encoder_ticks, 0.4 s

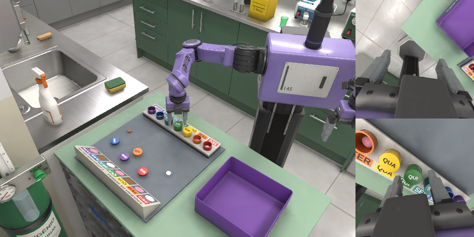R joints 112 131 73 132 -58 -123 31, 251 -498 967, 0 0 -100, 26 -97 0, 54. L joints 155 2 37 82 12 -95 65, 487 44 1206, 0 0 -100, 0 -100 0, 94. Torso joints 781. Base. Camera 1191 -340 1845, -73 -12 -67, -17 98 1
3320,3533,2879,3551,1390,645,2397,54,3811,2068,2466,2978,2187,971,2790,94,781,0,0,2048

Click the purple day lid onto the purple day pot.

3344,3334,2862,3291,1401,691,2383,49,3812,2069,2466,2979,2186,971,2790,94,781,0,0,2048
